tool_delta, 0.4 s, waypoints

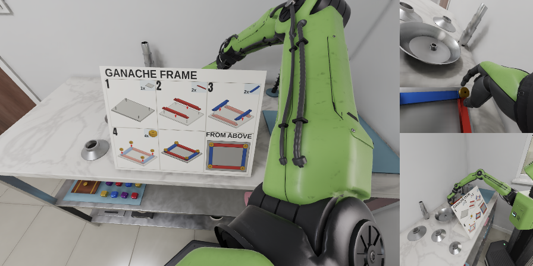R 39 405 644, 0 100 0, -75 0 66, 15, tips 3 26 124, 28 67 125, 7 45 66, -10 42 59. Base. Head -38 48. Camera 448, 0 74 67, 100 0 0

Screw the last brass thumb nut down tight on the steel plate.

R500500500500500500485t506519499i497482497m500500502r500500501 B500500500
